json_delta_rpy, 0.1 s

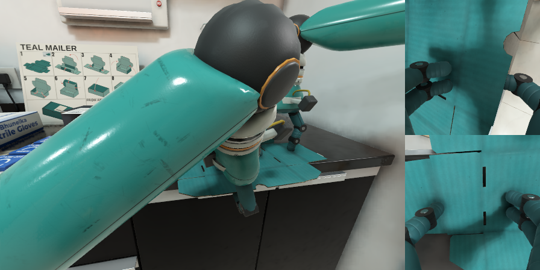R 552 -204 18, 0 0 -100, -14 99 1, 77, tips 0 -45 145, 12 48 146, -12 51 146. L 454 -72 -5, 55 -13 -83, -82 -26 -50, 45, tips 0 32 130, 12 -31 130, -12 -30 130. Base. Head -3 20. Camera 199 -5 181, 94 -5 -34, -6 -100 0

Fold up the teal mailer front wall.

{"right": {"grip": 0.64, "thumb": {"thumb_x": 0.0, "thumb_y": -2.0, "thumb_z": -0.1}, "index": {"index_x": 0.0, "index_y": 0.8, "index_z": -1.1}}, "left": {"position": {"x": 2.1, "y": 0.0, "z": 10.8}, "rotation": {"roll": -0.4, "pitch": 1.8, "yaw": -0.4}}}
